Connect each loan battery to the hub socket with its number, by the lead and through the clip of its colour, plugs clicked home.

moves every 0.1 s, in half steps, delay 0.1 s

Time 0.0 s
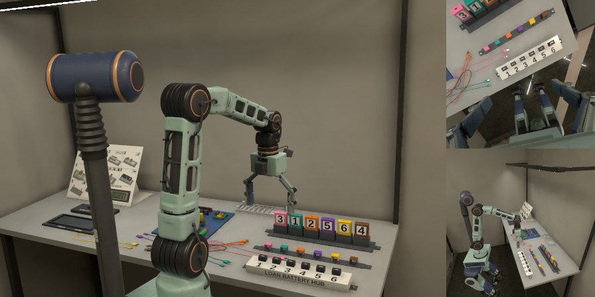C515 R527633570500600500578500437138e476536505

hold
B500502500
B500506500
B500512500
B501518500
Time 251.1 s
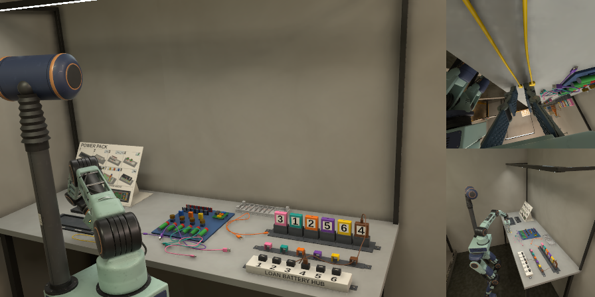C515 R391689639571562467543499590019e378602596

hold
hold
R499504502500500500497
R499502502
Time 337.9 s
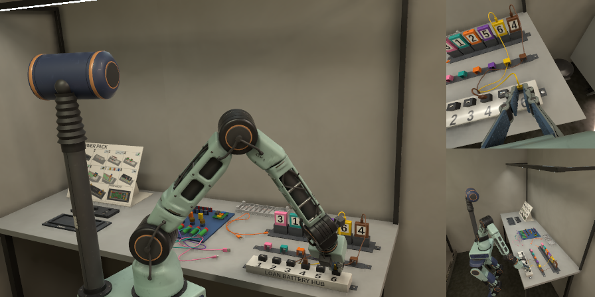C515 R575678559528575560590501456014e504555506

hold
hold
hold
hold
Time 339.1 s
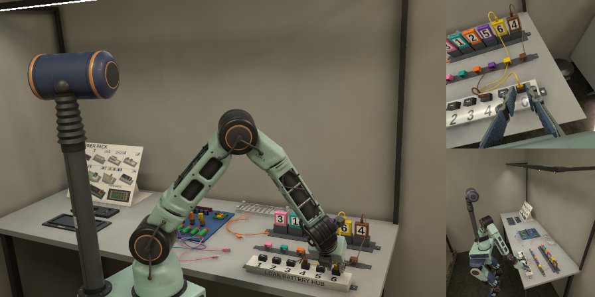C515 R575678559528575560590501457026e504555506

R490468475
R485458471
R484448470
R485440471
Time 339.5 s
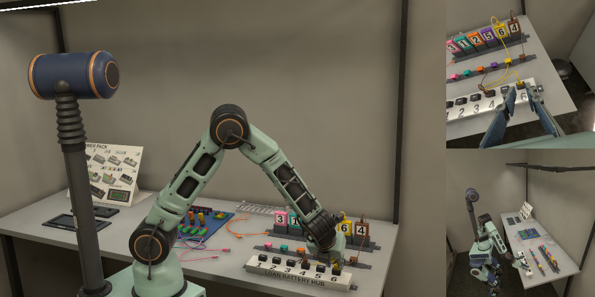C515 R572670553529575560590501456026e496549505

R492430479
R495426490
R498438499
R500456500
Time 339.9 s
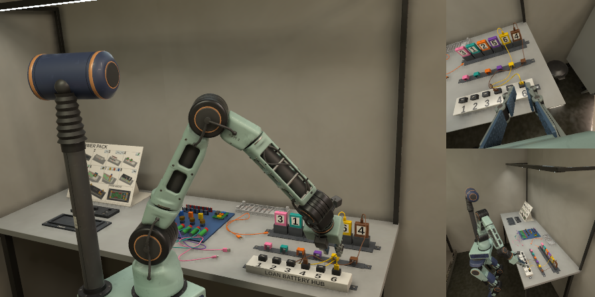C515 R570654549528575560590501456026e485543507

R501478498
hold
hold
hold
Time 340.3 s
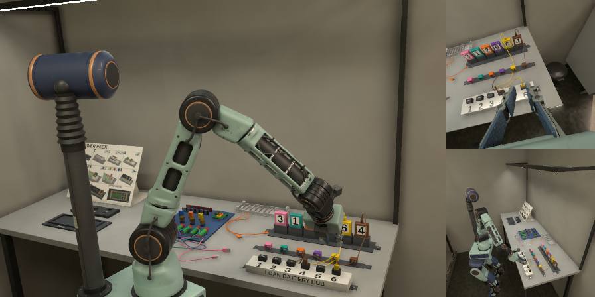C515 R570650549528575560590501456026e483542507

hold
B499504500
B498510500
B496517500
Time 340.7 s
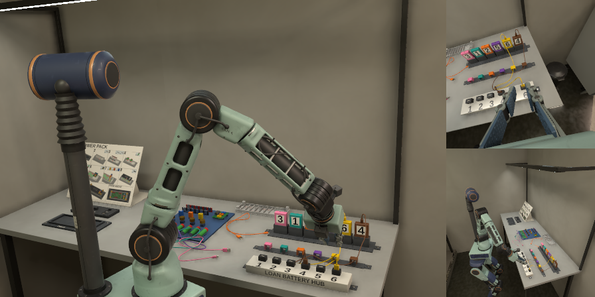C515 R570651549528575560590501457026e482542508

B495522500
B494526500
B494530500
B493533500
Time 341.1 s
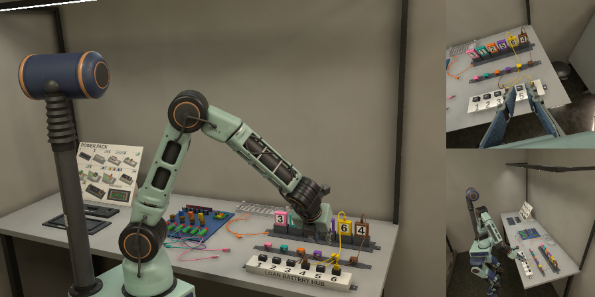C515 R560650554528575560590501457026e472542513

B493534500
B492534500
B493533500
B493530500
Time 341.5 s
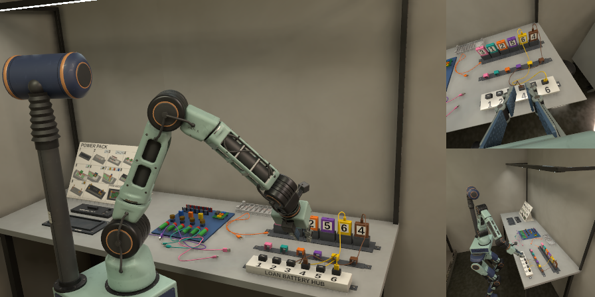C515 R546650561528575560590501457026e458542520

B494526501
B495522501
B497517500
B498510499
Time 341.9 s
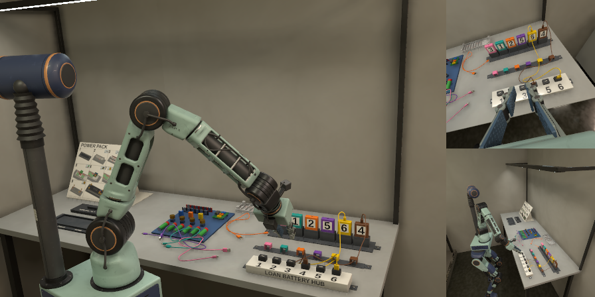C515 R536650566528575560590501457026e449542525

hold
hold
hold
hold
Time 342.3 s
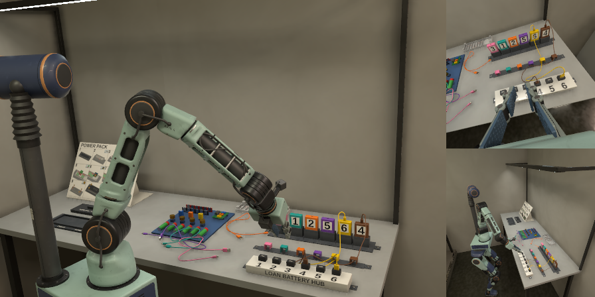C515 R535650567528575560590501456026e448542525

hold
hold
hold
hold
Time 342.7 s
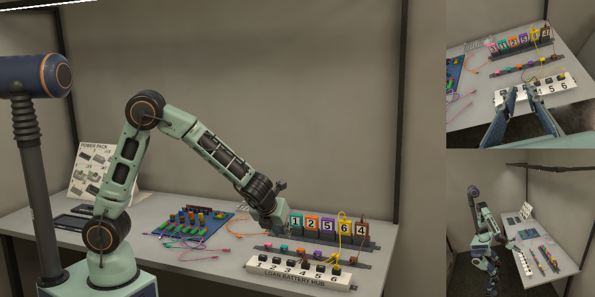C515 R535650567528575560590501457026e448542525

hold
hold
R488498511496500502490
R472496526492498503500
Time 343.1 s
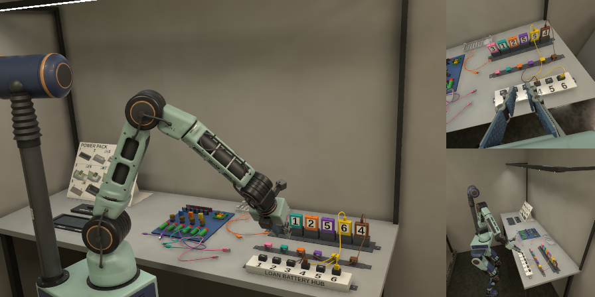C515 R535650567528575560590501456026e447542526

R451494547486496507500
R429492566479494508500
R415490579474494512500
R405490587471494512500
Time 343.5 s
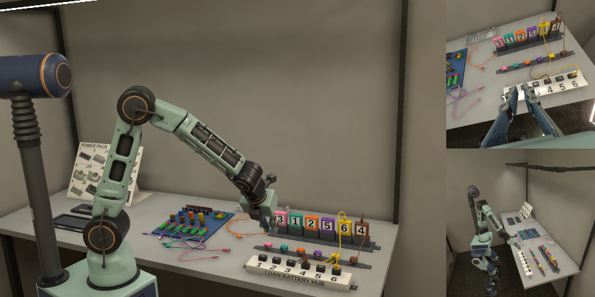C515 R522649579522584550591501459016e436538532

R406490586473494513500
R411490584474494512500
R415492582474494512500
R412492582474494512500
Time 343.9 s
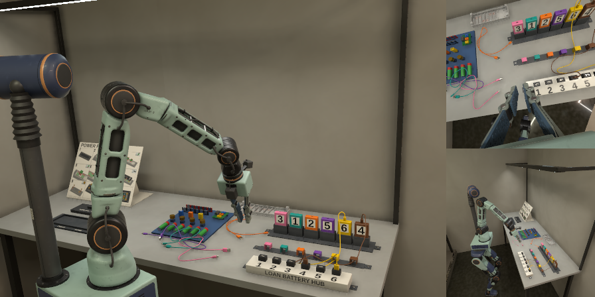C515 R501647597512594532593500464016e428536538

R415494579474494512500
R413496581474494512500
R412504582472494510500
R406510586472494510500
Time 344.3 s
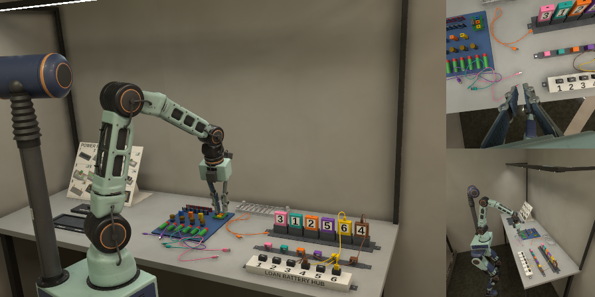C515 R483646615504599512595500468016e431539548

R406518583474494509500
R407522578474494509500
R410524575474494509500
R410526575474494509500
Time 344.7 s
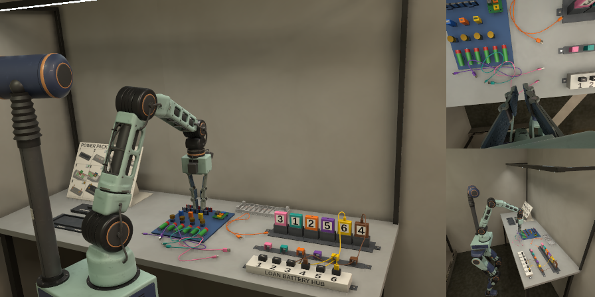C515 R462649633498600490596499472016e437547567

R407528578474494509500e513568607
R409530577475494507500e503580609
R414542571475494507500
R417556568476494506500
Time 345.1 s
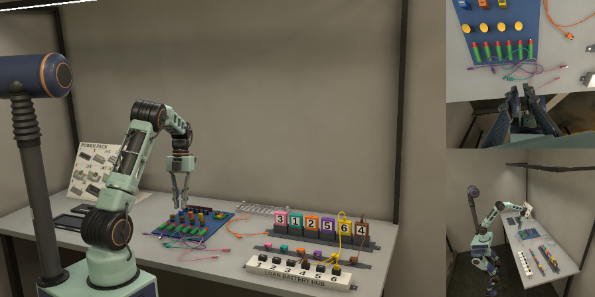C515 R442656650493595469597500477016e437565592

R429568557483496504500
R441572544489498504500
R461554527
R477534517
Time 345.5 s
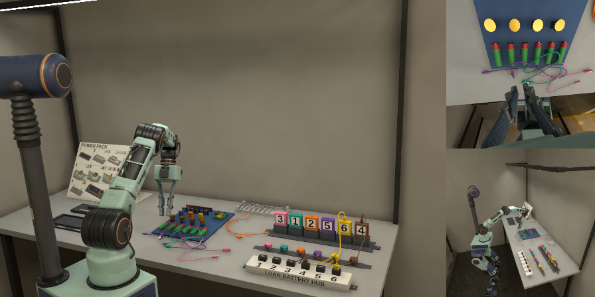C515 R427670661491590457598500480016e431584607

R489516509503500500500
hold
hold
hold
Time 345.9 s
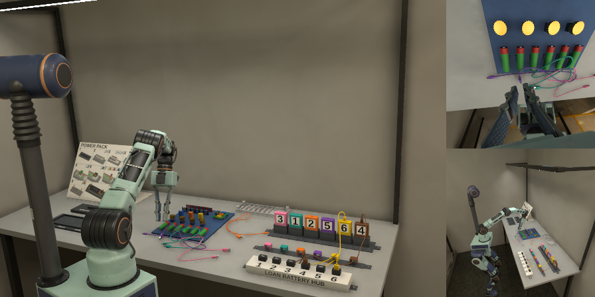C515 R425673663492590457598499480016e430585608

hold
hold
hold
hold
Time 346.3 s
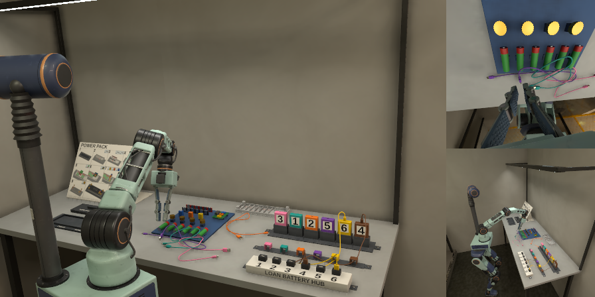C515 R425673663492590458598500480016e430585608

hold
hold
hold
hold
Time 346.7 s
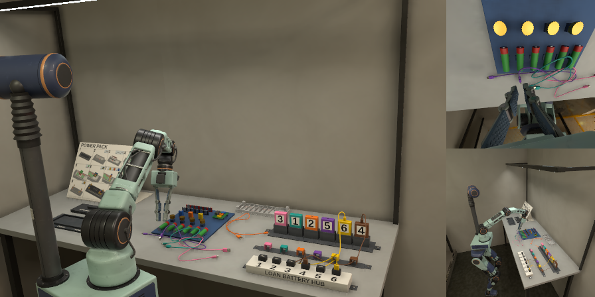C515 R425673663492590458598500480016e430585608

hold
hold
hold
hold
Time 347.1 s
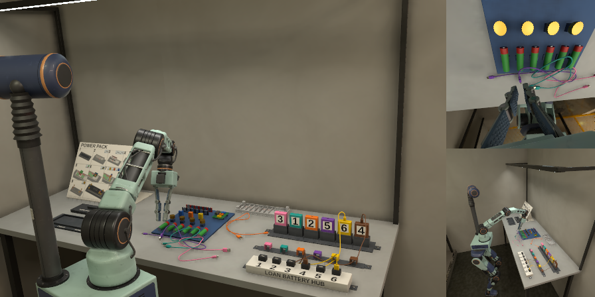C515 R425673663492590458598500480016e430585608

hold
hold
hold
R500516494492502503500
